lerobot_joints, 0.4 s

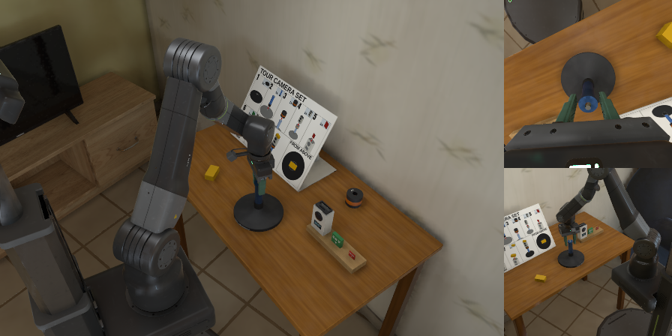R joints -34 42 96 0 42 -136, 477 198 128, 0 0 -100, 19 98 0, 42. Torso joints 440. Base. Camera -45 -709 1165, 35 65 -68, 88 -48 0
{"j1.pos": -33.5, "j2.pos": 42.1, "j3.pos": 95.7, "j4.pos": 0.0, "j5.pos": 42.2, "j6.pos": -135.8, "grip.pos": 38, "t1.pos": 439.6, "forward.pos": 0.0, "left.pos": 0.0, "turn_left.pos": 0.0}

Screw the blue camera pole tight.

{"j1.pos": -33.6, "j2.pos": 42.1, "j3.pos": 95.7, "j4.pos": 0.0, "j5.pos": 42.3, "j6.pos": -141.7, "grip.pos": 2, "t1.pos": 439.6, "forward.pos": 0.0, "left.pos": 0.0, "turn_left.pos": 0.0}
